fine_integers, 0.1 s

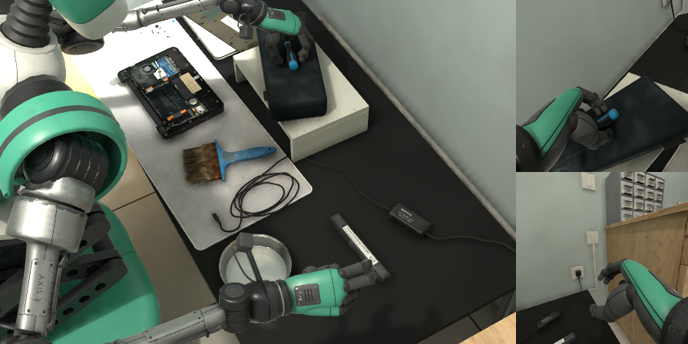R 515 -442 258, 77 27 -58, 59 -66 47, 50, tips 15 15 124, 24 79 125, 6 79 125, -10 41 66, -22 39 59. L 727 147 162, 8 -8 -99, -94 33 -10, 35, tips 15 -21 124, 24 -71 125, 7 -71 125, -10 -40 65, -21 -39 58. Camera 126 -988 1412, 24 56 -79, 88 -47 -6
51514,-44222,25814,23870,12393,13702,4967,1496,1456,12448,2392,7905,12549,627,7941,12527,-993,4056,6583,-2155,3915,5930,72721,14678,16197,-17972,25466,-1788,3518,1532,-2058,12395,2378,-7066,12536,669,-7084,12536,-986,-4022,6516,-2124,-3919,5762

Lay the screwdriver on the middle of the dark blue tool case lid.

51517,-44223,25816,23870,12392,13701,4972,1505,1469,12453,2385,7891,12542,623,7892,12523,-995,4062,6553,-2134,3917,5934,72739,14675,16247,-17966,25464,-1796,3649,1496,-1936,12431,2377,-7114,12530,666,-7092,12533,-994,-4014,6532,-2082,-3925,5844
